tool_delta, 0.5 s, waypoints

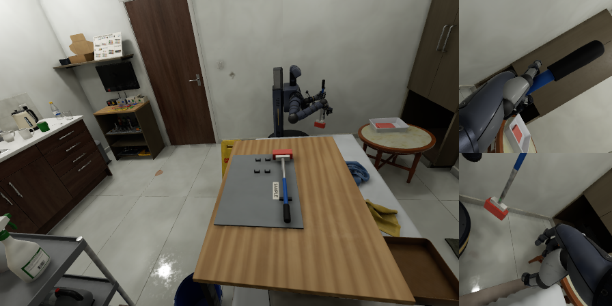R 845 915 2007, 7 99 7, 70 -10 70, 41, tips 15 8 124, 15 85 125, 7 43 74, -10 40 66, -21 39 60. L 954 778 2287, 65 -28 -71, -71 11 -69, 0, tips 64 -97 78, 22 -39 61, 6 -39 52, -12 -37 47, -28 -35 53. Base. Camera 1583, -7 51 86, 99 14 0

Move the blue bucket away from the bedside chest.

R500500500500500500501t500500500i500500500m500501499r500501500l501500499 L500500500500500500500t500501501i500498497m500495500r500497499l500498497 B345500504
